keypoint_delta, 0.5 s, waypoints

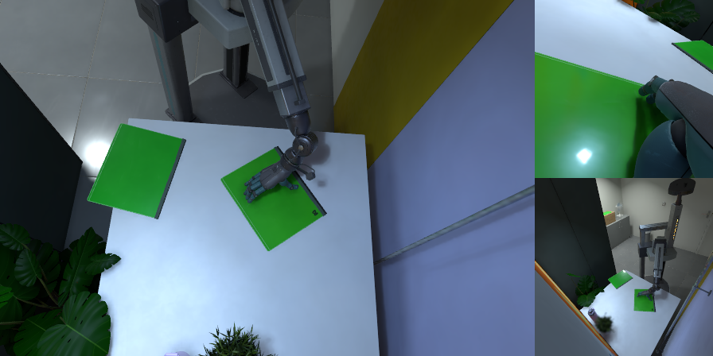R 139 1282 434, 9 95 -30, -95 -2 -32, 93, tips 15 -37 105, 21 130 99, 4 132 103, -13 133 99, -32 124 76. Camera 2030, 9 93 36, 100 -9 0

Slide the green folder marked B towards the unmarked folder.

R479506470492501482483500515t500501501i500500500m501500501r500499501l500500500
